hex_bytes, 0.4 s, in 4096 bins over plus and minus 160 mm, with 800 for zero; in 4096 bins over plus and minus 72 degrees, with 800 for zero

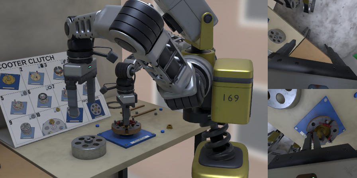R -38 538 1394, 0 100 0, -28 0 96, 8. L -142 322 964, 0 100 0, -27 0 -96, 110. Base. Camera 618, 0 28 96, 100 1 0

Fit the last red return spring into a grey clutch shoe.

7F78058677FB80D80FFFF800800800800800800000800800800
